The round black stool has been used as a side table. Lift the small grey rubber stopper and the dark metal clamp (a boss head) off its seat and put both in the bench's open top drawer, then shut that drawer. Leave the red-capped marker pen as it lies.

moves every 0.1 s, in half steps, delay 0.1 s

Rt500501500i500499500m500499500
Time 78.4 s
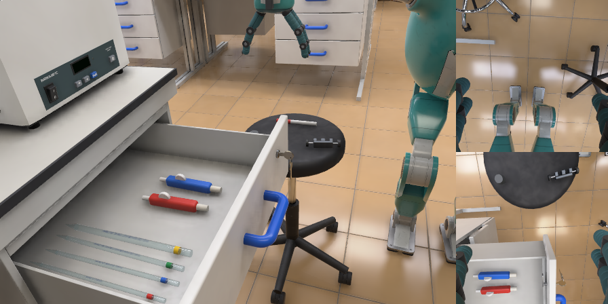C533 R522570467500600501594500465126t500425646i512574647m488574647e536527540 L629590411500600500406500535126t500575645i512426647m488426647e700541388

R497512508t500509500i500491500m500491500
R493530519t500512500i500488500m500488500e502512518
R487550531t500511500i500489500m500489500
R483566543t500508499i500490499m500490499
R481578548t500506500i500489500m500489500e513520547
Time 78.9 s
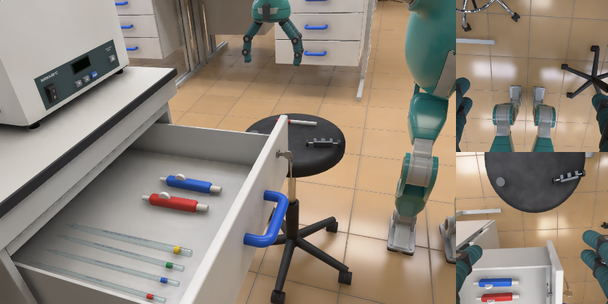C533 R519578472500600501594500465106t500438646i512561647m488561647e537529543 L629590411500600500406500535126t500575645i512426647m488426647e700541388

R480582550t500506500i500489500m500489500e514522545
R478584550498500499500t500506500i500488500m500488500e515518541
R478584551t500507500i500489500m500489500
R480582550t500508500i500489500m500489500
R480584550t500508500i500488500m500488500
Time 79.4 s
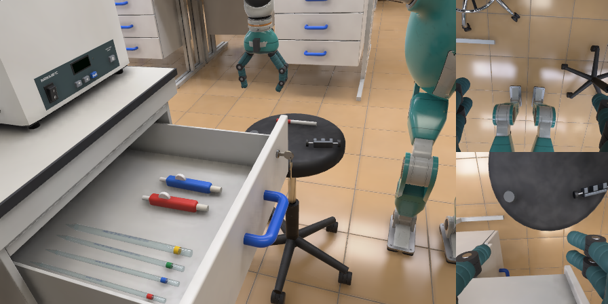C533 R513601486500600500594500465080t500447646i512544647m488544647e540534555 L629590411500600500406500535126t500575645i512426647m488426647e700541388

R481584548t500509500i500488500m500488500
R481586548498502499500t500509500i500495500m500495500
R481586542t500509500i500495500m500495500e502504505
R485584537t500511500
R491574526t500501500i500498500m500498500
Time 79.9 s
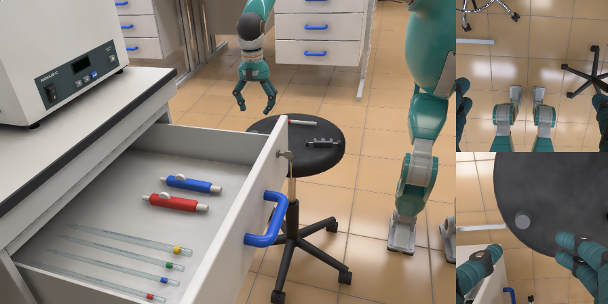C533 R508627500501600500593499464053t500462646i512532647m488532647e542537559 L629590411500600500406500535126t500575645i512426647m488426647e700541388

R495558513t500510498i500490498m500490498
R498536506t500505500i500499500m500499500
R499514502t500510499i500494499m500494499
Rt500501501i500503501m500503501
R500500500t500499500i500503500m500503500
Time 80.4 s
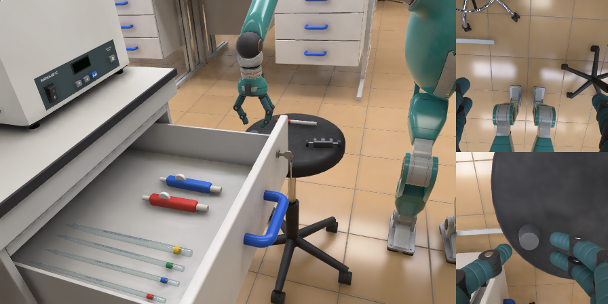C533 R507635501500600500593500464038t500471645i512526646m488526646e541538557 L629590411500600500406500535126t500575645i512426647m488426647e700541388

Rt500499500i500502500m500502500
R498510499t500501500
R495524496i500499500m500499500
R495536496
R497542497
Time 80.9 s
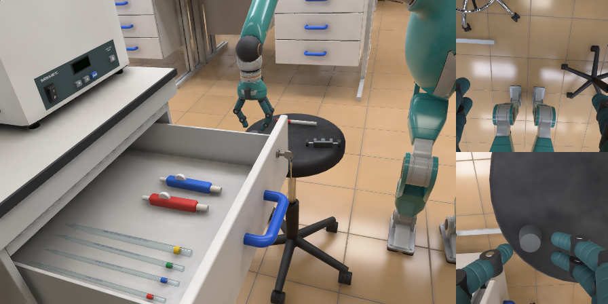C533 R506640501500600500593500464040t500471645i512528646m488528646e539539554 L629590411500600500406500535126t500575645i512426647m488426647e700541388

R499538497
R500530500
R500520500e493494483
R500508500e496492488
Re499498497
